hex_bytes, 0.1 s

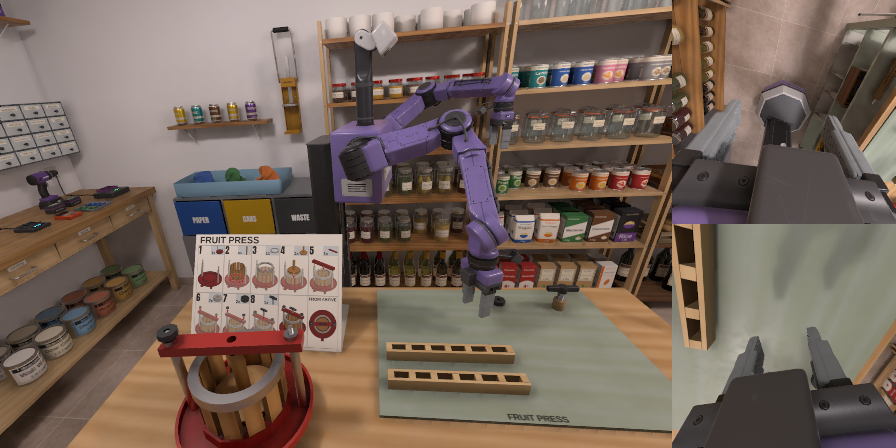R 328 549 670, -1 100 0, -30 -1 95, 52. L 627 255 1274, 1 100 0, -5 0 -100, 94. Base. Camera 625, -3 40 92, 100 7 0

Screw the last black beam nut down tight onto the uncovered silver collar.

6D98538078007F8749738800800800800800800000800800800
